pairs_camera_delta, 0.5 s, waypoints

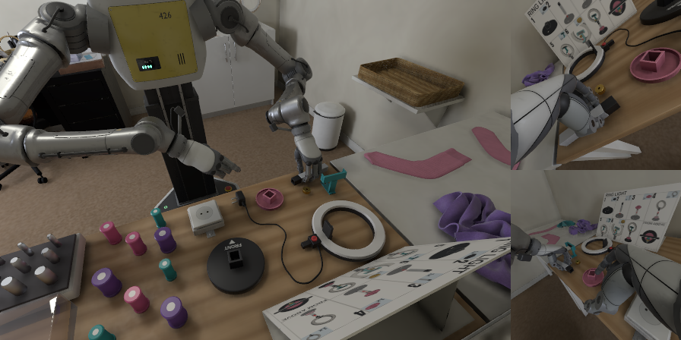R -82 -18 760, 47 21 86, 74 43 -51, 39, tips 12 13 134, 16 88 136, 7 47 80, -11 44 71. L 170 20 887, 3 75 66, -43 -59 69, 15, tips 16 -36 133, 24 -68 135, 6 -67 135, -11 -66 131. Base. Camera 1405, -3 -75 -66

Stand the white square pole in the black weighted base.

R: position x=+0 y=+1 z=+0 grip=+1 thumb thumb_x=+0 thumb_y=+0 thumb_z=+0 index index_x=+0 index_y=+1 index_z=+0 middle middle_x=+0 middle_y=+0 middle_z=+0 ring ring_x=+0 ring_y=+0 ring_z=+0 | L: position x=-4 y=-18 z=-21 rotation rx=+0.3 ry=-0.1 rz=+0.0 grip=-15 thumb thumb_x=+4 thumb_y=-39 thumb_z=-20 index index_x=-2 index_y=+24 index_z=-10 middle middle_x=+0 middle_y=+12 middle_z=-5 ring ring_x=+0 ring_y=+8 ring_z=-3 | base forward=+0 left=+0 turn_left=+0.0
